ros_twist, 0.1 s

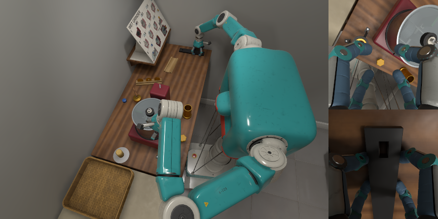R 236 -763 844, 0 -1 -100, 82 58 0, 52, tips 0 -32 122, 33 0 123, 0 33 123, -33 0 122. L 412 150 1200, 29 -10 -95, 89 -32 31, 46, tips 0 30 123, 30 0 123, 0 -30 123, -30 0 123. Base. Camera 305 456 1885, 11 -51 -85, -99 -13 -5

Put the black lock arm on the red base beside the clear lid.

right_twist: {linear: {x: 0.005, y: 0.007, z: 0.091}, angular: {x: 0.00, y: 0.00, z: 0.00}}
right_gripper: {position: 0.037}
right_thumb: {thumb_x: 0.000, thumb_y: 0.000, thumb_z: 0.000}
right_index: {index_x: 0.000, index_y: 0.000, index_z: 0.000}
right_middle: {middle_x: 0.000, middle_y: 0.000, middle_z: 0.000}
right_ring: {ring_x: 0.000, ring_y: 0.000, ring_z: 0.000}
left_twist: {linear: {x: 0.000, y: 0.000, z: 0.000}, angular: {x: 0.00, y: 0.00, z: 0.00}}
left_gripper: {position: 0.046}
left_thumb: {thumb_x: 0.000, thumb_y: 0.000, thumb_z: 0.000}
left_index: {index_x: 0.000, index_y: 0.000, index_z: 0.000}
left_middle: {middle_x: 0.000, middle_y: 0.000, middle_z: 0.000}
left_ring: {ring_x: 0.000, ring_y: 0.000, ring_z: 0.000}
cmd_vel: {linear: {x: 0.000, y: 0.000}, angular: {z: 0.00}}
